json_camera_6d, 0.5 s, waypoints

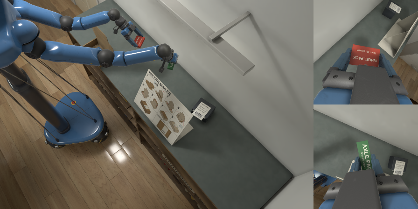R 94 -266 1518, 24 6 97, 94 23 -25, 34. L -124 -428 1658, 63 57 53, -35 81 -47, 84. Base. Camera 1574, -2 -45 -89
{"right": {"position": [0.094, -0.266, 1.518], "rotation": [0.236, -0.972, -0.004, 0.941, 0.230, -0.250], "gripper": 0.034}, "left": {"position": [-0.124, -0.428, 1.658], "rotation": [0.695, -0.108, -0.710, -0.351, 0.812, -0.467], "gripper": 0.084}, "base": [0.000, 0.000, 0.000]}

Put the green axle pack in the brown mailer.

{"right": {"position": [-0.085, -0.316, 1.602], "rotation": [0.339, -0.940, -0.027, 0.901, 0.333, -0.279], "gripper": 0.031}, "left": {"position": [-0.321, -0.411, 1.695], "rotation": [0.734, -0.319, -0.600, -0.015, 0.875, -0.484], "gripper": 0.081}, "base": [0.000, 0.000, 0.001]}
